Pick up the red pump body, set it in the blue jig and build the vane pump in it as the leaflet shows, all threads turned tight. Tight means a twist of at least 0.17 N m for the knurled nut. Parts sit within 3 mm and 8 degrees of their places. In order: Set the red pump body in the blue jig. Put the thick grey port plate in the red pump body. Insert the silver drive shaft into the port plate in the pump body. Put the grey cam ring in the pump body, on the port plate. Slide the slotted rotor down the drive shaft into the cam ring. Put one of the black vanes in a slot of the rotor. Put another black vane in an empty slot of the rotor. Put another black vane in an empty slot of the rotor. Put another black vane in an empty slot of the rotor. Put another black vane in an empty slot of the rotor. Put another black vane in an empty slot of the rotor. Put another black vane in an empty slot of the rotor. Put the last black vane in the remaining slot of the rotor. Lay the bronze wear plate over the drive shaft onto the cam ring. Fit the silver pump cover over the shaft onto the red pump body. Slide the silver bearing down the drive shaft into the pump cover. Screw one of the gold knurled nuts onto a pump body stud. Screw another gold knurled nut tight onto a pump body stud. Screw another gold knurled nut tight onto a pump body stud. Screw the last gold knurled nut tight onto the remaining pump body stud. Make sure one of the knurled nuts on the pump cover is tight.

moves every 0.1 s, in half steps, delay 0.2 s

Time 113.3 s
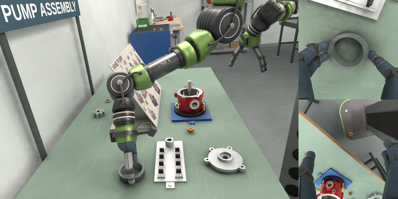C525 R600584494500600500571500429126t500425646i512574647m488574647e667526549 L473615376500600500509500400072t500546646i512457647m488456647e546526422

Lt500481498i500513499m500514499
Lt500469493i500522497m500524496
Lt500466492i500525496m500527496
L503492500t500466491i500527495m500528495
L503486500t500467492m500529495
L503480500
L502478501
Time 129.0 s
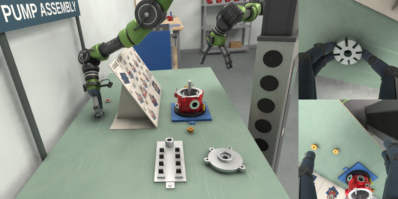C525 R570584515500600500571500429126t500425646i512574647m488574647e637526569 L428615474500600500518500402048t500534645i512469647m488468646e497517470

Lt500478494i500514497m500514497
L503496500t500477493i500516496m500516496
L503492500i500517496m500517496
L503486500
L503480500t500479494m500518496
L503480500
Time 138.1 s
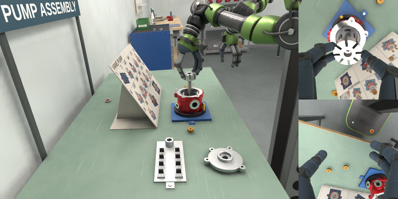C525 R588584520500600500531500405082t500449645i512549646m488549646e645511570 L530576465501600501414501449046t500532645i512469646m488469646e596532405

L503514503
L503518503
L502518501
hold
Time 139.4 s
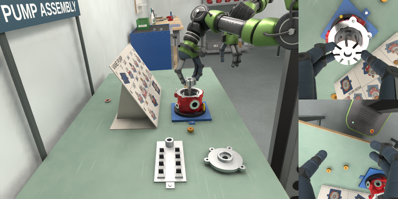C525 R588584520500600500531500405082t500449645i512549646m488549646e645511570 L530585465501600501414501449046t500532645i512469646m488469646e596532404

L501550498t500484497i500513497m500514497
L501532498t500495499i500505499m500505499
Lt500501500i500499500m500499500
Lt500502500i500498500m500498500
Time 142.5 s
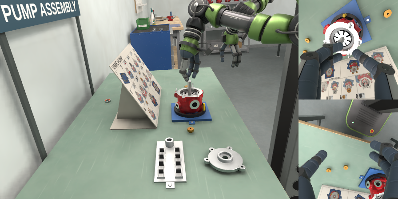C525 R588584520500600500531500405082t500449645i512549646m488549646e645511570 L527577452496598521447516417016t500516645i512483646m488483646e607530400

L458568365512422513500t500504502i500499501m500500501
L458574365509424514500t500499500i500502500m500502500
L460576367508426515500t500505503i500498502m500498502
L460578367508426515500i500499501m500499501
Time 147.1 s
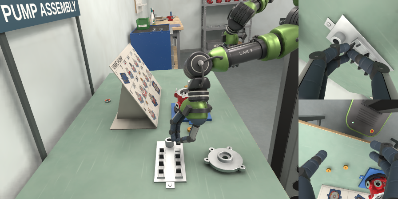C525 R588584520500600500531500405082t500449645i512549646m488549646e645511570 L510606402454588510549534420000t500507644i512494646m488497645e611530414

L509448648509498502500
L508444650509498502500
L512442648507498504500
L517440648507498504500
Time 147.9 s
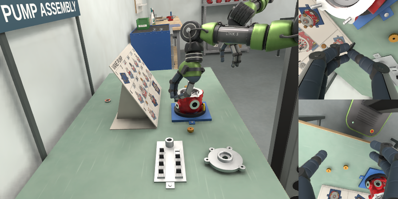C525 R588584520500600500531500405082t500449645i512549646m488549646e645511570 L515588450451586514550541423000t500507644i512494646m488497645e601531404

L532510554500500497500
L520530526498498496500
L509528508498498496500
hold
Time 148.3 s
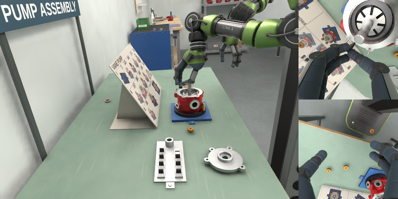C525 R588584520500600500531500405082t500449645i512549646m488549646e645511570 L522586464452586515550541424000t500507644i512494646m488497645e597532405

hold
hold
hold
L503510500499502489500
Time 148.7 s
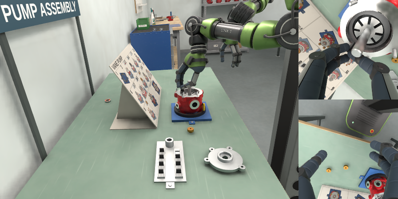C525 R588584520500600500531500405082t500449645i512549646m488549646e645511570 L522589464453587514551540424000t500507644i512494646m488497645e596532405

L506520500500502479500
L507524498500502476500
L506520500500502479500
L504516498499500486500
L501512498
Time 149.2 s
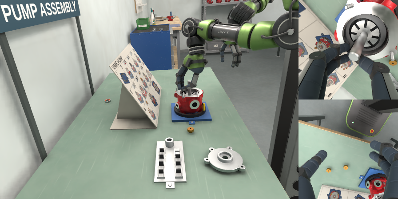C525 R588584520500600500531500405082t500449645i512549646m488549646e645511570 L523592465463592514555534423000t500507644i512494646m488497645e594532408

L498508499
L496504499
L498502499499500504500
L501500498499500510500
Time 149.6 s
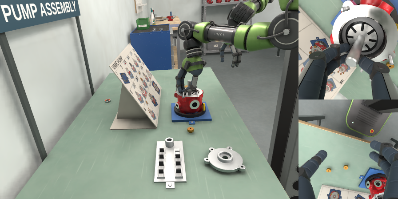C525 R588584520500600500531500405082t500449645i512549646m488549646e645511570 L523594465466593514556532423000t500507644i512494646m488497645e593532410

L506502500499498513500
L506502500500498516500
L506502500500498516500
L507502498498500514500
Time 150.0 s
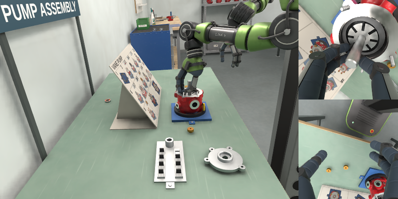C525 R588584520500600500531500405082t500449645i512549646m488549646e645511570 L523594465462591513555534424000t500507644i512494646m488497645e594532408

L504502498499500510500
hold
L501500498
hold
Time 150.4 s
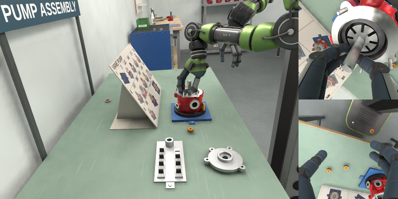C525 R588584520500600500531500405082t500449645i512549646m488549646e645511570 L524595465455588512552537423000t500507644i512494646m488497645e596532406

hold
Lt500498500i500502499
Lt500501500i500501500m500501500
Lt500502500i500498500m500498500
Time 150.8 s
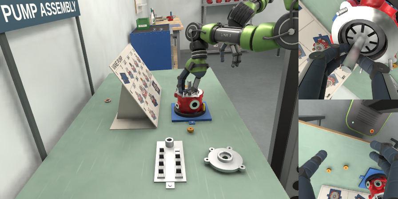C525 R588584520500600500531500405082t500449645i512549646m488549646e645511570 L524595465455588512552538424000t500508645i512494646m488497645e596532406

Lt500502500i500497500m500497500
Li500498500
hold
Lt500501500i500498500m500497501
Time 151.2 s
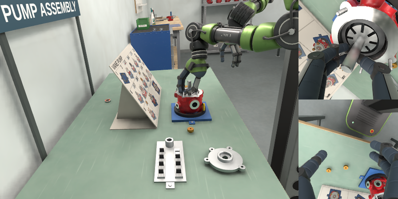C525 R588584520500600500531500405082t500449645i512549646m488549646e645511570 L524595465455588512552538424000t500510645i512492647m488494645e596532406

Lm500496501
Lt500501500
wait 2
L496478499t500501501
L492458501
L486436498505502504500
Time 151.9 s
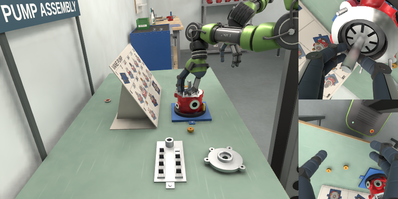C525 R588584520500600500531500405082t500449645i512549646m488549646e645511570 L524594465455588512552538423004t500511645i512490647m488490646e596532406

L483430496508498509500t500503500i500497500m500496501
L482442481515476513500
L482460469519450514500
L480476462521426513500m500499500
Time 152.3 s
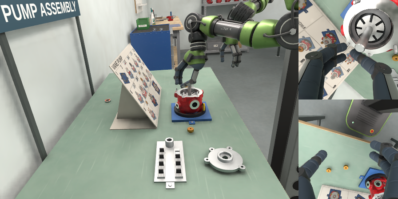C525 R588584520500600500531500405082t500449645i512549646m488549646e645511570 L521584464451586515553543427009t500514646i512488647m488488647e597532405

L479486460522414511500
L477496459518410507500
L475504452516408503500
L475512446513406498500
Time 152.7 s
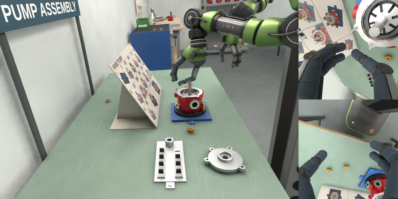C525 R588584520500600500531500405082t500449645i512549646m488549646e645511570 L517581457442581500575554462011t500515646i512487647m488487647e599531405

L473518439510406495500
L473522434508406491500
L473524431506406490500
L471526427506406490500
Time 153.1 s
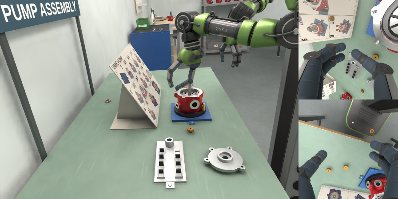C525 R588584520500600500531500405082t500449645i512549646m488549646e645511570 L513583447450583475584553510011t500515646i512487647m488487647e596532409

L471530424506406487500
L470532421506406487500
L470534421506406487500
L469534420506406487500
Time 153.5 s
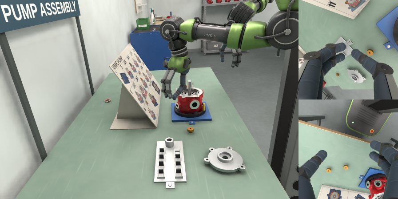C525 R588584520500600500531500405082t500449645i512549646m488549646e645511570 L509588435476587458570546555011t500515646i512487647m488487647e589532414

L470536418506406487500
L470536416506406487500
L471538414508408488500
L471540414506408490500
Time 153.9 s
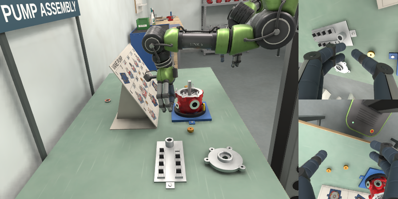C525 R588584520500600500531500405082t500449645i512549646m488549646e645511570 L504595421508590456533539586011t500515646i512487647m488487647e579532416

L471542414506408490500
L471542414506408490500
L473540418506412490500
L478534431505424491500
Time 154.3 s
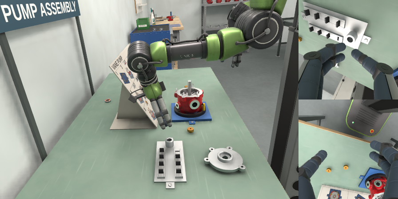C525 R588584520500600500531500405082t500449645i512549646m488549646e645511570 L500602407534589472486535593011t500515646i512487647m488487647e568530412

L485526444502440494500
L492516467501464498500
L499506483500482500500
hold
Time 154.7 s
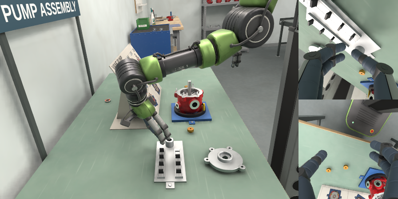C525 R587584519500600500531500405082t500449645i512549646m488549646e645511570 L497607397546588489454534582011t500515646i512487647m488487647e560528407

hold
hold
hold
hold
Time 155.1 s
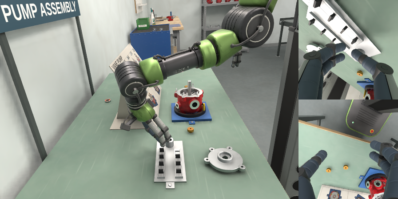C525 R588584520500600500531500405082t500449645i512549646m488549646e645511570 L497607397546588491452534581011t500515646i512487647m488487647e560528407

L500512500
L502524501500502500500
L502532501
L503532500
L501522498
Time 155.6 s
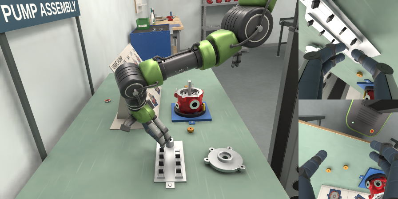C525 R588584519500600500531500405082t500449645i512549646m488549646e645511570 L497609397547588490452534581011t500515646i512487647m488487647e559527407

hold
hold
Lt500496500i500504500m500504500
L503500500i500505500m500505500
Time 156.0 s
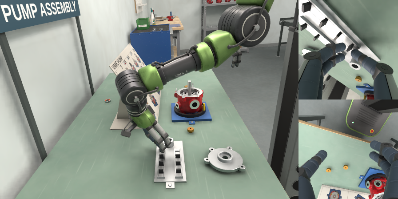C525 R588584520500600500531500405082t500449645i512549646m488549646e645511570 L497613397546588490453534581010t500513645i512487647m488487647e558527406

Lt500496500i500505500m500505500
Lt500496500i500505500m500506500
Lt500496500i500505500m500505500
Lt500498499i500502499m500502499
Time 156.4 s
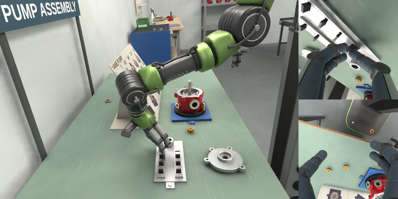C525 R588584519500600500531500405082t500449645i512549646m488549646e645511570 L497613397546588490453534581000t500509645i512492647m488492647e558527406

Lt500496498i500504498m500503498
L501492498
L501486498t500495498i500505498m500503499
L501480498
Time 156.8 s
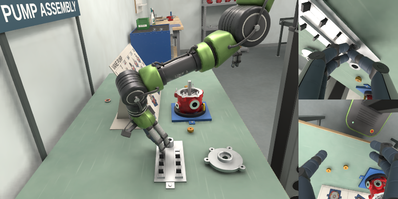C525 R588584520500600500531500405082t500449645i512549646m488549646e645511570 L497613397546588490453534581000t500507645i512493647m488496646e558527407

L503480500t500496499
L502484501
hold
Li500506498
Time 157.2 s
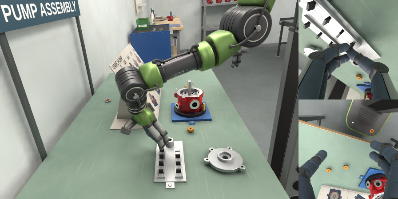C525 R588584520500600500531500405082t500449645i512549646m488549646e645511570 L497610397546588490453534581000t500506645i512493647m488497646e559527407

hold
hold
L512482511
L523464525
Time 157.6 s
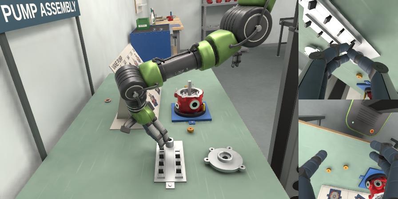C525 R588584520500600500531500405082t500449645i512549646m488549646e645511570 L497610397546588490453534581000t500507645i512494647m488497646e559527407

L542440550497498500500
L557426571
L573418590497498500500
L582418601497498500500
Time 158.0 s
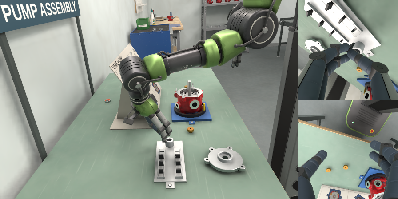C525 R588584519500600500531500405082t500449645i512549646m488549646e645511570 L502602404546588489452535581000t500507645i512494647m488497646e568530410

L588422609497496500500
L590426616
L592432620498496499500
L591440621
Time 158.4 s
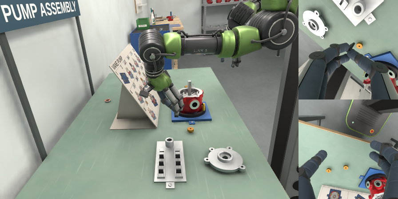C525 R588584520500600500531500405082t500449645i512549646m488549646e645511570 L517587424545588488451536579000t500507645i512494647m488497646e585532414

L590452626500496500500
L586464630500496500500
L579486635498496499500
L566506634497496497500
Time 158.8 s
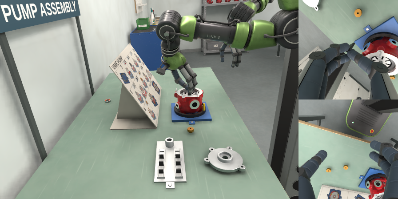C525 R588584520500600500531500405082t500449645i512549646m488549646e645511570 L530580443545588488449537578000t500507645i512494647m488497646e596532412

L549528617
L532540591497498497500
L515550556
L503550527
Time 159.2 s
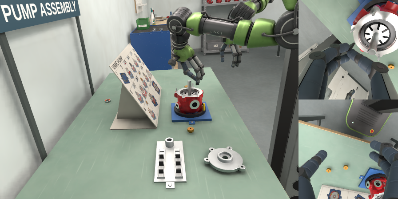C525 R588584520500600500531500405082t500449645i512549646m488549646e645511570 L539582463546588486449539576000t500507645i512494647m488497646e594532410

L499538507
hold
hold
hold
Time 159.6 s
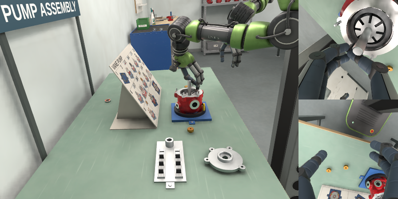C525 R588584520500600500531500405082t500449645i512549646m488549646e645511570 L539589466547587486449540576000t500507645i512494647m488497646e593532411

hold
L497508500501498511500
L492516501502496523500
L490522499502496528500
L493520499503498527500
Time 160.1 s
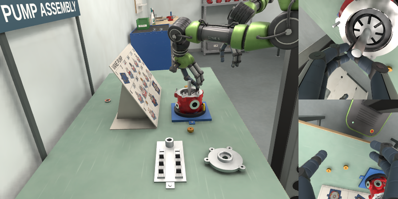C525 R588584520500600500531500405082t500449645i512549646m488549646e645511570 L538590466544589486447538576000t500507645i512494647m488497646e594532410

L497516497501498517500
L498512499
L501508498499500504500
L504504498
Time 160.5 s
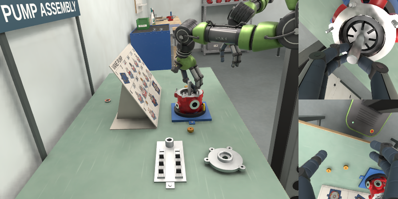C525 R588584520500600500531500405082t500449645i512549646m488549646e645511570 L537593466532594488441530575000t500507645i512494647m488497646e597532407

L504504498500500494500
L498502499499500489500
L496504499499500483500
L494504500499500483500
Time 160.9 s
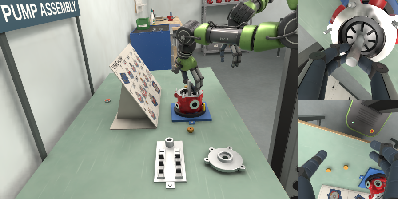C525 R588584520500600500531500405082t500449645i512549646m488549646e645511570 L537594466533594487442531575000t500507645i512494647m488497645e597532408

L494504500500500482500
L496504499499500483500
L496502499
L498500499500500494500
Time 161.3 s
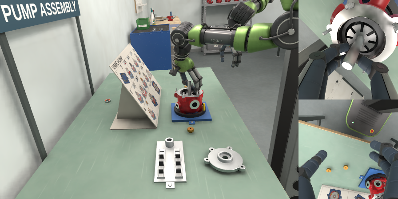C525 R588584520500600500531500405082t500449645i512549646m488549646e645511570 L536595466542590487445537575000t500507645i512494647m488496646e592532411

hold
L501500498
hold
hold
